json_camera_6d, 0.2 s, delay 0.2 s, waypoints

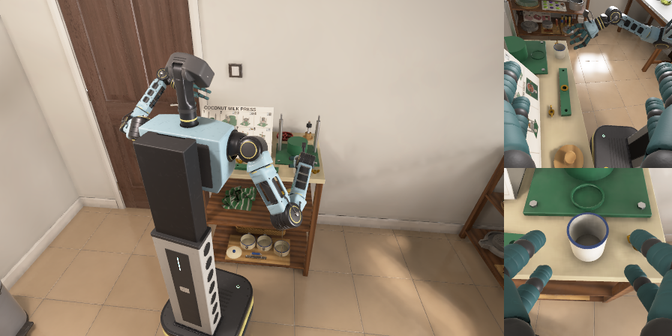R 248 -26 1475, 6 2 100, 100 4 -6, 72, tips 19 -44 131, 19 44 131, -19 44 131, -19 -44 131. L -251 -353 1438, 86 49 -12, -34 38 -86, 112, tips 19 66 131, 19 -66 131, -19 -66 131, -19 66 131. Base. Camera 907, 0 -83 -56
{"right": {"position": [0.248, -0.026, 1.475], "rotation": [0.041, -0.999, 0.019, 0.997, 0.040, -0.065], "gripper": 0.072, "thumb": [0.019, -0.044, 0.131], "index": [0.019, 0.044, 0.131], "middle": [-0.019, 0.044, 0.131], "ring": [-0.019, -0.044, 0.131]}, "left": {"position": [-0.251, -0.353, 1.438], "rotation": [0.377, -0.785, -0.491, -0.336, 0.378, -0.863], "gripper": 0.112, "thumb": [0.019, 0.066, 0.131], "index": [0.019, -0.066, 0.131], "middle": [-0.019, -0.066, 0.131], "ring": [-0.019, 0.066, 0.131]}, "base": [0.000, 0.000, 0.000]}

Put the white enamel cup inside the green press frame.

{"right": {"position": [0.249, -0.017, 1.507], "rotation": [0.041, -0.999, 0.019, 0.997, 0.040, -0.065], "gripper": 0.071, "thumb": [0.019, -0.044, 0.130], "index": [0.019, 0.044, 0.131], "middle": [-0.019, 0.044, 0.131], "ring": [-0.019, -0.044, 0.131]}, "left": {"position": [-0.251, -0.353, 1.438], "rotation": [0.377, -0.785, -0.493, -0.336, 0.380, -0.862], "gripper": 0.112, "thumb": [0.019, 0.066, 0.131], "index": [0.019, -0.066, 0.131], "middle": [-0.019, -0.066, 0.131], "ring": [-0.019, 0.066, 0.131]}, "base": [0.000, 0.000, 0.000]}
